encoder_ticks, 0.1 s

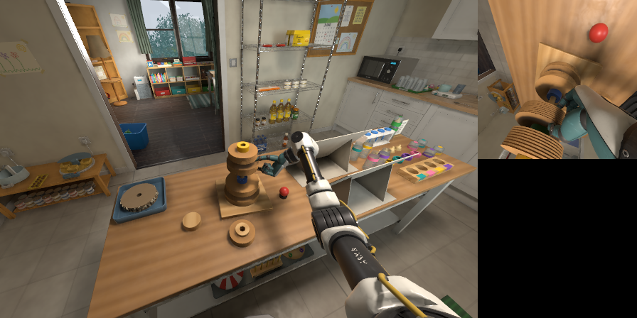R joints 45 31 65 71 -93 116, 627 -320 222, 48 88 -5, -2 -5 -100, 15, tips 15 26 124, 15 67 125, 7 45 63, -10 42 56, -22 42 51. Torso joints 389. Base. Head -20 36. Camera 82 -35 706, 75 -28 -60, -34 -94 0
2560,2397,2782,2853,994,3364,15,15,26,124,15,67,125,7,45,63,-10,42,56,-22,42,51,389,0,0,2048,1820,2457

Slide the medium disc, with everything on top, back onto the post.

2550,2385,2737,2844,1022,3317,0,17,42,120,17,53,121,7,44,63,-11,42,56,-22,42,51,389,0,0,2048,1820,2457
